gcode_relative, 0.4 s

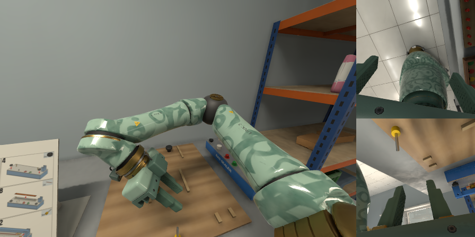R 366 -210 147, -50 -45 -74, 67 -75 0, 34. L 331 350 63, -7 -1 -100, 49 -87 -3, 110. Base. Head -46 20. Camera 222 -67 423, 65 -67 -35, -72 -70 0

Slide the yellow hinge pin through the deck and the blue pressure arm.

T1 G91 G1 X-2.7 Y20.7 Z0.9 A-5.4 B6.3 C13.0 S33.5
